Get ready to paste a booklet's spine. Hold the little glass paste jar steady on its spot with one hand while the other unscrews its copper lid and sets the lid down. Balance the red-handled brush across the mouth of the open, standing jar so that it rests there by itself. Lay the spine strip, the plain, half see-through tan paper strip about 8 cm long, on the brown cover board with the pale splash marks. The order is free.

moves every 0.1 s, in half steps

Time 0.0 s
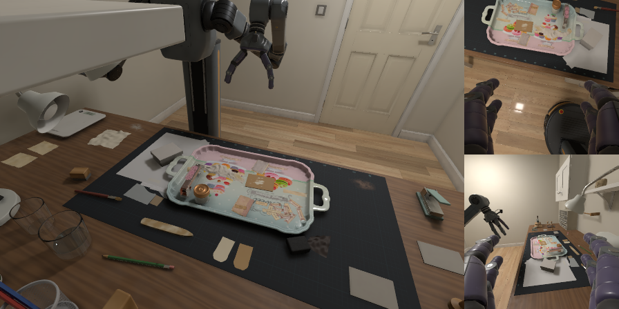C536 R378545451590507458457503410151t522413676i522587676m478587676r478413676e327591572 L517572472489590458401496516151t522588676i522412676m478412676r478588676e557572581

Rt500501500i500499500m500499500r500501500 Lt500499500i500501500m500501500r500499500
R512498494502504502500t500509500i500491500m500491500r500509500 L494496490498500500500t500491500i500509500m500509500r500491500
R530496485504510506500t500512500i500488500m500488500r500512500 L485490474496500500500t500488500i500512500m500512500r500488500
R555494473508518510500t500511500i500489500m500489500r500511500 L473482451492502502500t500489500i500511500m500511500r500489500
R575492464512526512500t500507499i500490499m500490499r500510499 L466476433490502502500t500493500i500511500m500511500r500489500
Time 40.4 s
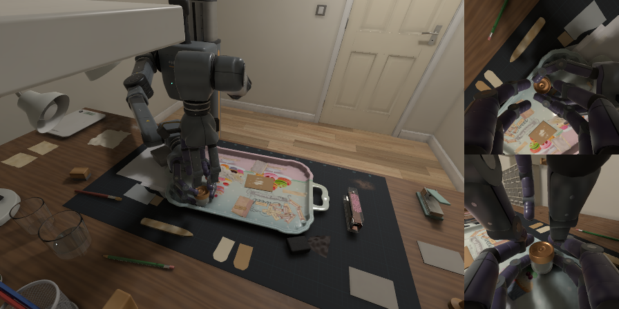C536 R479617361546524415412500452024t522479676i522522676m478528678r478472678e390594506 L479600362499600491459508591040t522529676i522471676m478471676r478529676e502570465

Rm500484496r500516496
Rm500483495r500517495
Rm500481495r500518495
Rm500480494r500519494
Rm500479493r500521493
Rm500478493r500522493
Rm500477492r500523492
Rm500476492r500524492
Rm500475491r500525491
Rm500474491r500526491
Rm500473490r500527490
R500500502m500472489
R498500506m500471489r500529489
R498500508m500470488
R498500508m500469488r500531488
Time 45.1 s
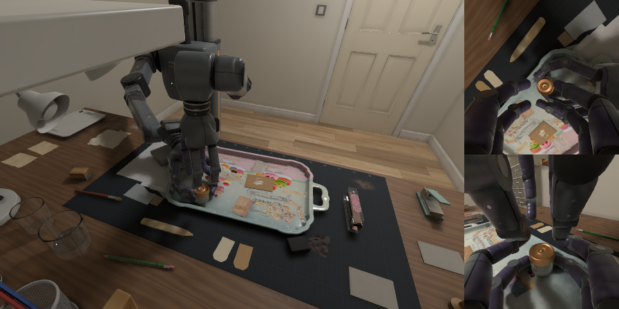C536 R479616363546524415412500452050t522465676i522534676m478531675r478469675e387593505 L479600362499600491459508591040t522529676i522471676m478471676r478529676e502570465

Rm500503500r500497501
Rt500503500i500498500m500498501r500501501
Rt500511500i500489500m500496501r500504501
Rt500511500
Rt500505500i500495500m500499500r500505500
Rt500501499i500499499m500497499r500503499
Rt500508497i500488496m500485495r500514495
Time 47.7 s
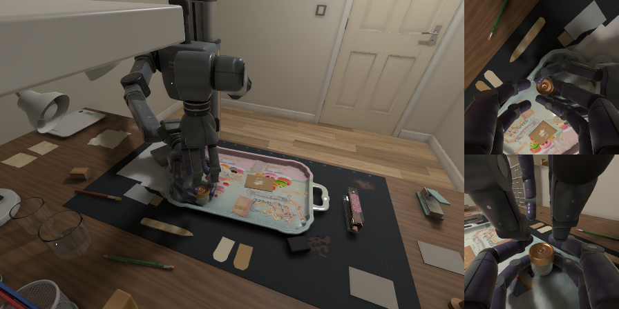C536 R479616363546524415412500452027t522476676i522523676m478528677r478472677e387593505 L479600362499600491459508591040t522529676i522471676m478471676r478529676e502570465

Rm500480493r500520493
Rm500479493r500521493
Rm500478492r500522492
hold
Rm500477492r500523492
Rm500476491r500524491
Rm500475491r500525491
hold
Rm500474490r500526490
Rm500473490r500527490
Rm500472490r500528490
Rm500472489r500528489
Rm500471489r500529489
Rm500470488r500530488
hold
Rm500469488r500531488
Rm500468487r500532487
hold
Rm500467487r500533487
Rm500466486r500534486
Rm500465486
Rm500465485r500535485
Rm500464485r500536485
Rr500536484
Rm500463484r500537484
Rm500462484r500538484
Rm500461483r500538483
Rr500539483
Rm500460482r500539482
Rr500540482
Rm500459481
Rr500541481
Rm500458481r500542481
Rm500457480r500542480
Rr500543480
hold
hold
Rm500457479
Rr500543479
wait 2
Rt500481500i500511500
Rt500472503i500517503
Rt500472502i500517503
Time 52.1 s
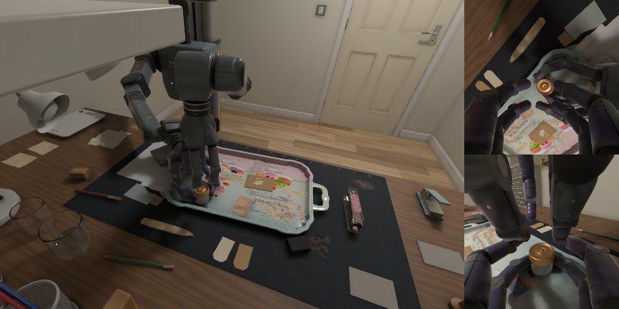C536 R479616363546524415412500452062t522454678i522535678m478527677r478473677e387593505 L479600362499600491459508591040t522529676i522471676m478471676r478529676e502570465

Rt500476500i500518502
Rt500480499i500518501
Rt500485499i500518500
Rt500489500i500518499
Rt500491500i500518498
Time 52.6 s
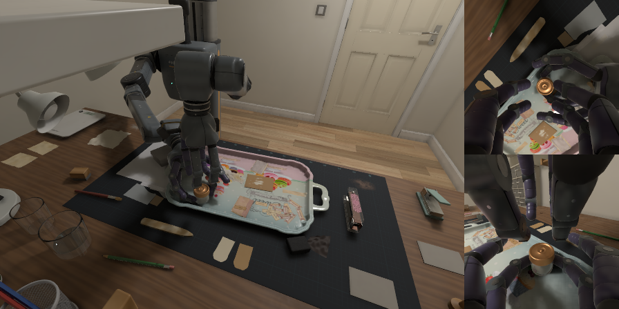C536 R479616363546524415412500452117t522426678i522562679m478527677r478473677e387593505 L479600362499600491459508591040t522529676i522471676m478471676r478529676e502570465

Rt500491499i500518497
hold
hold
hold
Rt500493499i500507499
hold
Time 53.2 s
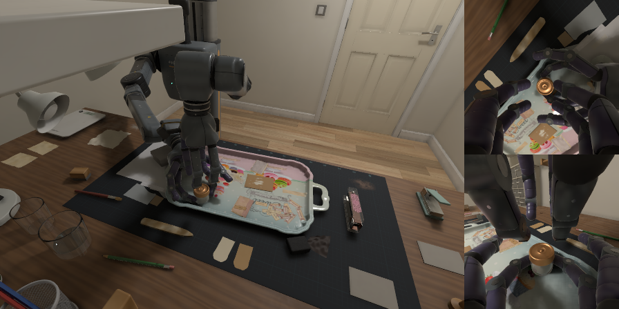C536 R479616363546524415412500452142t522417676i522578676m478527677r478473677e387593505 L479600362499600491459508591040t522529676i522471676m478471676r478529676e502570465

Rt500493498i500506499
Rt500492498i500506499
Rt500493498i500505499
Rt500493498i500505499
Rt500494498i500505499
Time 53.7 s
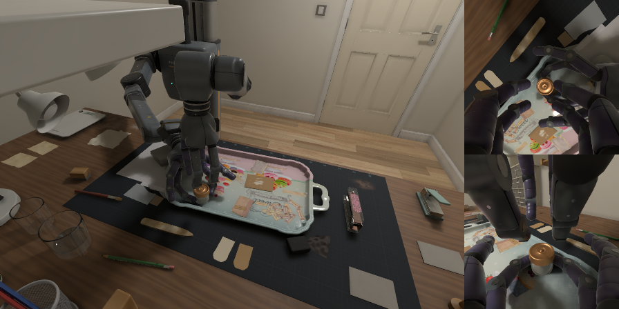C536 R479616363546524415412500452151t522405673i522588675m478527677r478473676e387593505 L479600362499600491459508591040t522529676i522471676m478471676r478529676e502570465

hold
hold
L500518504506500498500
L502536508512498498500
L500542506512498498500
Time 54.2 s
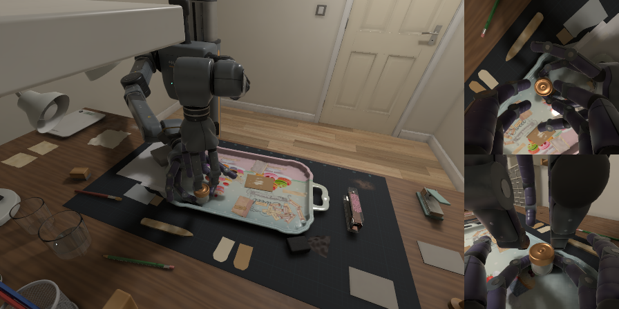C536 R479616363546524415412500452151t522400672i522592674m478527677r478473676e387593506 L479604363500600496459504591040t522529676i522471676m478471676r478529676e500570465

L500536502508500500500
L500530502504500500500
L502526500502500500500
L502526500
L498522500
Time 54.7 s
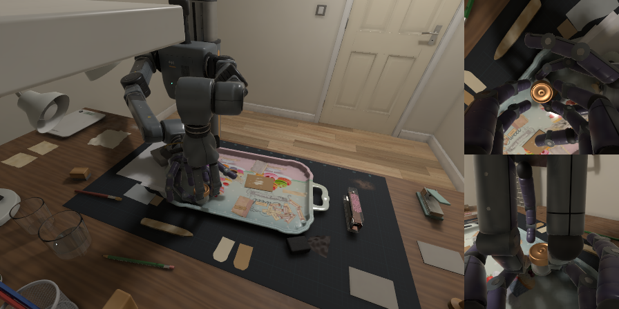C536 R479616363546524415412500452151t522400672i522592674m478527677r478473676e387593505 L479612363500600500459500591040t522529676i522471676m478471676r478529676e499572464

L500514500
hold
hold
hold
Lt500496500i500504500m500504500r500496500
Lt500488500i500512500m500511500r500488500
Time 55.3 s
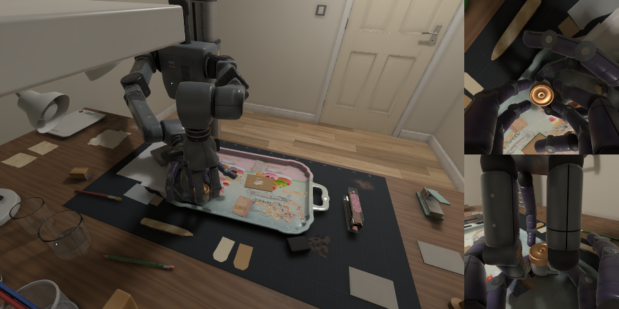C536 R479616363546524415412500452151t522400672i522592674m478527677r478473676e387593505 L479615363500600500459500591038t522528676i522471676m478472676r478529676e499574464

Lt500493498i500510497m500511497r500489497
Lt500499500i500502500m500502500r500498500
Lt500497499i500503499m500502499r500497499
Lt500484495i500520493m500518494r500481493
Lt500474489i500536484m500534484r500465484
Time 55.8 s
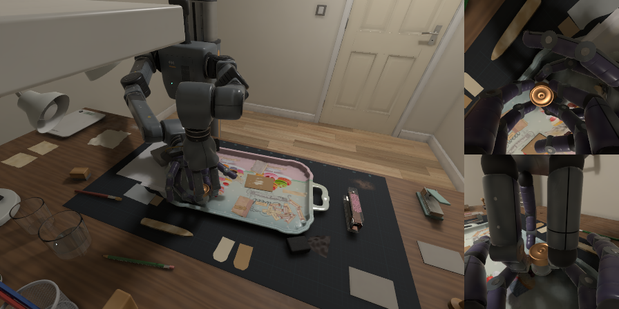C536 R479616363546524415412500452151t522400672i522592674m478527677r478473676e387593505 L479615363500600500459500591023t523520675i522479675m478482674r478517674e499574464

Lt500474488i500538482m500534483r500466483
Lt499472486i500540479m500535481r500466482
Li500539480m500528485r500471484
Li500540479r500471484
Lt498471486i500541478m500527485r500470483
Lr500470484
Lt497472486r500471484
hold
Li501540479m501526486
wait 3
Li501540478m501526486r501472485
hold
hold
Li501541478m501526486r501472485
Li501541478m501526486r501472485
Li501541478m501526486r501472485
Li501541478m501526486r501472485
Li501541478m502526487r502472486
Li502541478m502526487r502472486
Li502541478m502526487r502472486
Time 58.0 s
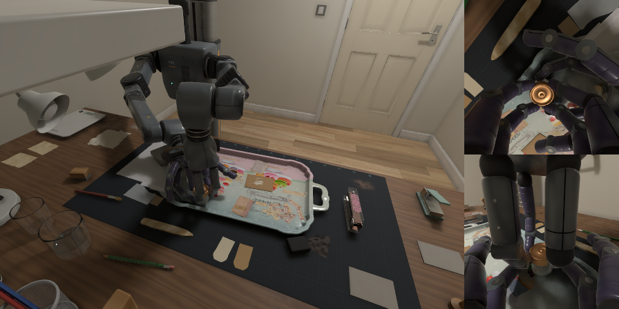C536 R479616363546524415412500452151t522400672i522592674m478527677r478473676e387593505 L479615363500600500459500591022t524520675i522479675m478488673r478513673e499574464

L498498500500496500500i502541478m502526487r502472486
L498498500500482500500i502540478m502525487r502473486
L498498502500466500500i502540478m502525487r502473486
L498498502500448500500i502540478m502525487r502474486
L498498502500432500500i502540479m502525487r502475487
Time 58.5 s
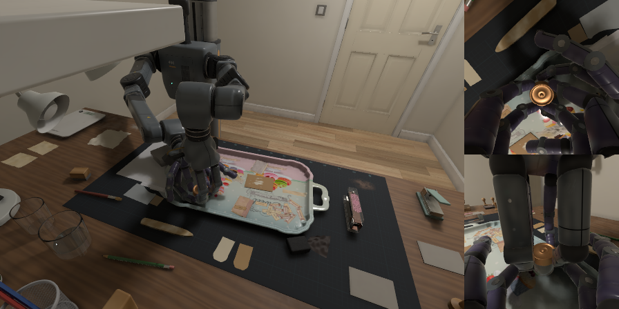C536 R479616363547524415412500452151t522400672i522592674m478530678r478476674e387593505 L479615363500600500439500579023t524521675i522479675m478488673r478512673e500574464

L500498502500416498500i502540478m502524487r502476488
L502498500500404498500t498470485i502541477m502525487r502475487
L502500498500400500500i502542476m502524487r502474487
L504502494498398498500i500541477m500530482r500468481
L508502490498396496500
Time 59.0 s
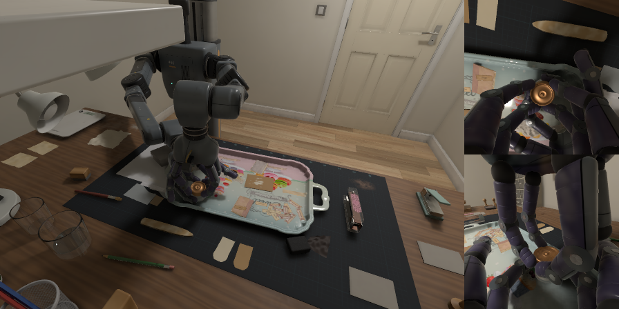C536 R480616363548523415413500451151t522400672i522592674m478528678r478485672e388594506 L476614365499600502400498507024t523522676i522479675m478491672r478511672e499575464

Rt500501500i500502499 L510502488496394496500
L512502486494392496500
L516504482494390494500
Rt500499500i500501500 L519504478494390494500
L515504480494392492500
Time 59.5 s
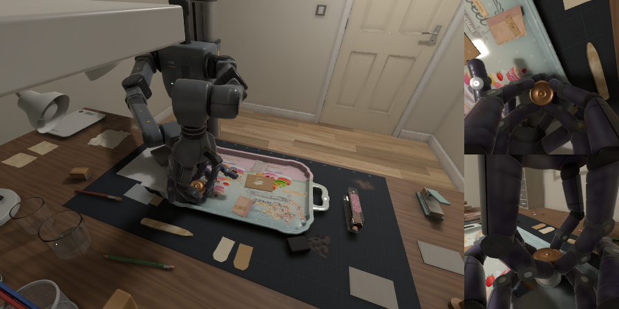C536 R480617363548522415413500451151t522401672i522593673m478521677r478492671e388595506 L475613366497600504430501429024t523521675i522478676m478489671r478510671e498573464

L519510478494392492500
L514516484496394494500t500493497i500535482m500514494r500474487
L510516490498394494500t500503502i500527488m500504500r500479490
L508518492498394494500t500505503i500522491m500500502r500484493
L506518494498426496500t499506504i500517494m500496504r500487495
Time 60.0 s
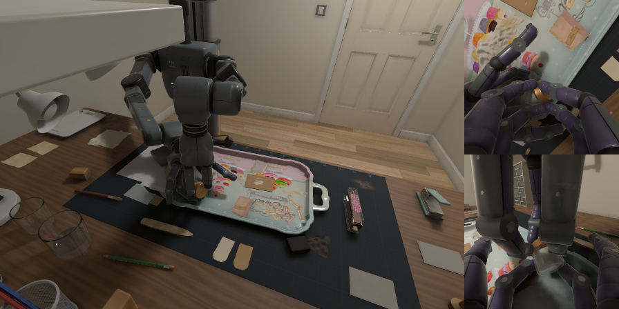C536 R479618363547524415412500452151t522400672i522594673m478509671r478498667e387594506 L477612363498600501520501402001t523503668i522483674m478501666r478513673e497571464

Lt499505503i500513495m500494505r500490496
Lt500504502i500511496m500493505r500491496
Lt500505502i500507498m500490507r500495498
R500500500500500500500 L500500500500500500500t500507502i500502500m500485508r500501500
Lt500506502
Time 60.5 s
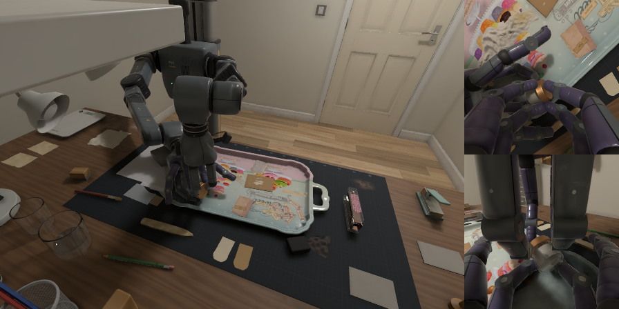C536 R478618363547524415413500452151t522400672i522594673m478510672r478498666e387595506 L477611363498600500540501408010t522513673i522484674m478498668r478513674e497571464

L498504500t500500501i500505500m500491506r500497500
R500498498 Li500506499
Lt500498500
Lt500504502i500499501m500488505r500505502
Rm500507499r500489506 Lm500486506r500506502
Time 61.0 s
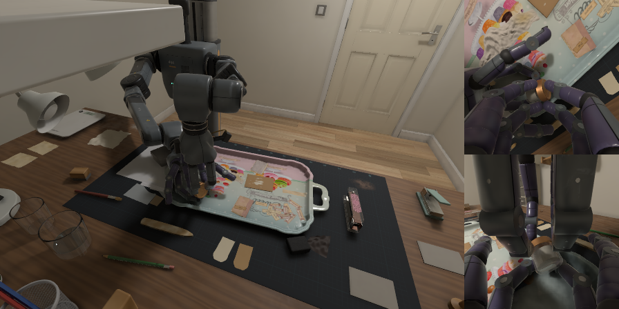C536 R478618363547524415412500452151t522400672i522594673m478510671r478498667e387595506 L477610363498600500541501409012t522514675i522483675m478494671r478513674e497571464

Rr500485507 Lm500484507r500506502
Rm500507498r500484506 Lm500483506r500502500
Rm500507498r500484505 Li500504500m500484506
Rm500507498r500483505 Li500505499m500489503
Rm500508498r500483504 Li500504500m500496501
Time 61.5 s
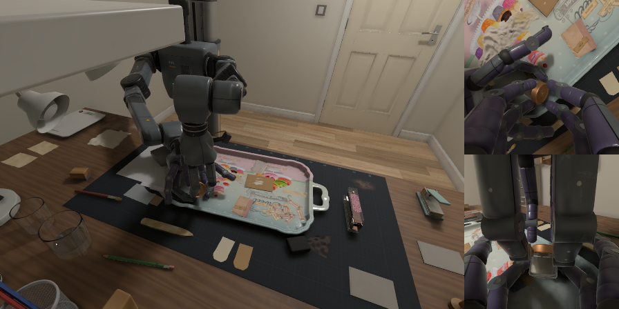C536 R478618363547524415412500452151t522400672i522594673m478521669r478478675e387594506 L477611363498600500541501409016t522517676i522482676m478474679r478518675e497571464

Rm500511500r500483503 Lm500501500
Rm500511503r500485502 Li500501500m500504500
Rm500504503r500487500 Li500499500m500506499
Rm500496502r500491498 Lm500507498
Rt500501500m500493500r500496497 Lm500506498
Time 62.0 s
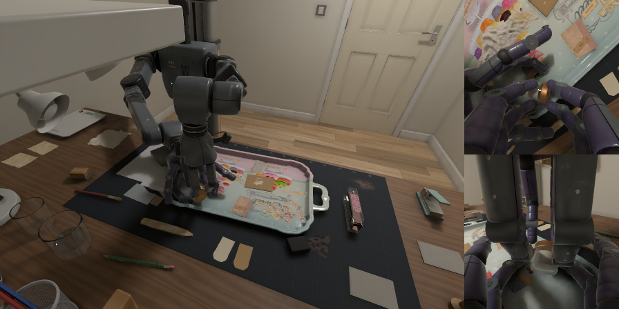C536 R478618363547524415412500452151t522401672i522594673m478531672r478458677e387594506 L477612363499600500541501409015t522517676i522483676m478478678r478518676e497572464

Rm500494500r500502498
Rt500501500m500492499 Lm500502499
Rt500501500m500491498 L500492500t500506500i500494500m500496500r500505501
Rm500490498 L500472500t500514500i500485500m500487500r500514501
Rm500493498 L500458500500506500500t500519500i500477499m500481500r500519500
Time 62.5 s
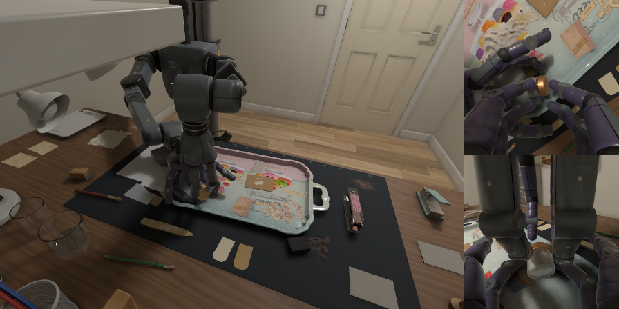C536 R479618363547524415412500452151t522402672i522594673m478521671r478458675e387594506 L477611363499600500541501409022t522521676i522480676m478480676r478520676e496569465

Rm500500499 L500462498498520498500i500484500
Rt500499500m500505501r500501499 L500478496498530496500i500493500
Rm500507502 L500492494498536494500
L498498496498526496500
L500500498498510498500
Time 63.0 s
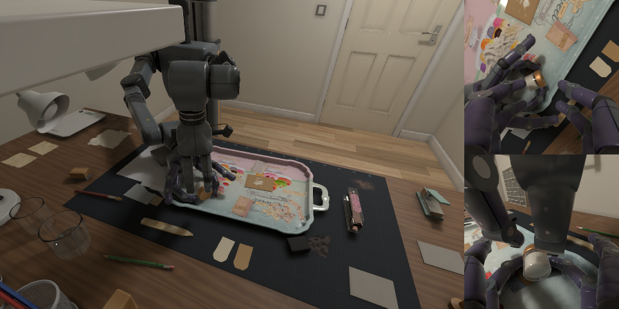C536 R478618363547524415412500452151t522401672i522594673m478523671r478459674e387594506 L477604362501600499518499402057t522538676i522462676m478462676r478537676e490560466

Rm500503500r500501499
Rm500503500
Rm500504500r500501499
R498498502 Lt500499499i500501499m500501499
R492496516m500501500r500501499 L502500500500506500500t500499500i500501500r500499501
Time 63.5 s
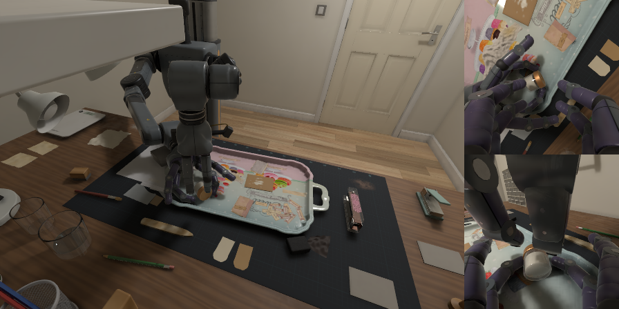C536 R478618363547524415412500452151t522402672i522594673m478527671r478460673e387594506 L477604362502600499517498401056t522538676i522463676m478463676r478537676e492562466

R479492531m500499500r500500498 L504500498500514498500t500499500m500501500r500499500
R465484545m500497500r500500498 L504500498498522496500
R458478557m500497501 L502500500498528496500
R461476551 L508504498500528496500
R481484530m500500502 L504502498500516498500
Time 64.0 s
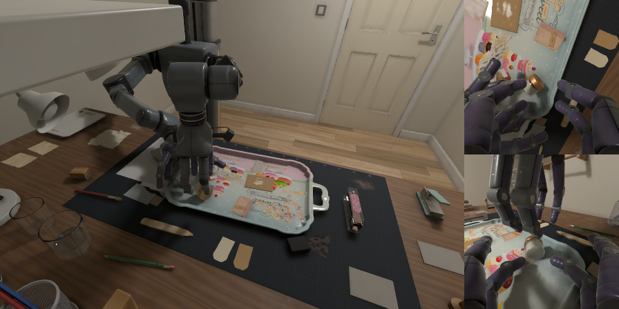C536 R470614374546524415412500452151t522402672i522594673m478525672r478460671e364596507 L479605361504600498496498400054t522537676i522463676m478463676r478536676e492563465

Rm500500503
hold
Rm500500502
hold
hold
